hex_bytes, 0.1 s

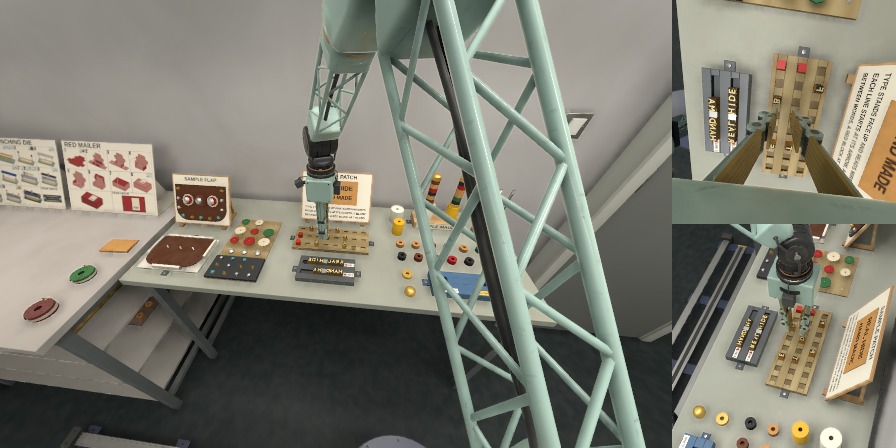R -47 585 651, 0 100 -2, 11 2 99, 27. Camera 660, 0 65 76, 100 0 0

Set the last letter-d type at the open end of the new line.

802832820800800800D81
